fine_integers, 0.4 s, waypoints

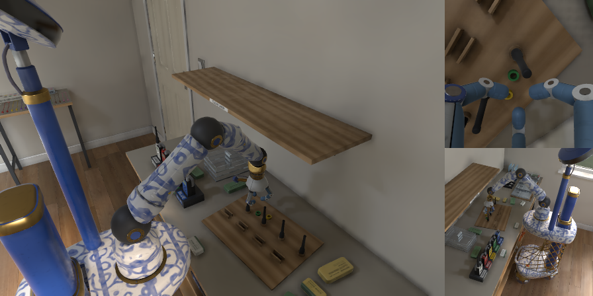R 592 91 96, 12 9 -99, 94 30 14, 30, tips 0 -23 133, 20 12 133, -20 11 132. Base. Camera 2 -629 915, 43 74 -51, 86 -52 -2
59173,9051,9559,18235,25006,2243,2969,0,-2300,13266,1953,1151,13269,-1992,1122,13243,0,0,0

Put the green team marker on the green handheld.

59890,8539,783,14606,28222,948,2931,0,-2259,13219,1952,1113,13234,-1997,1134,13236,-2,6,2
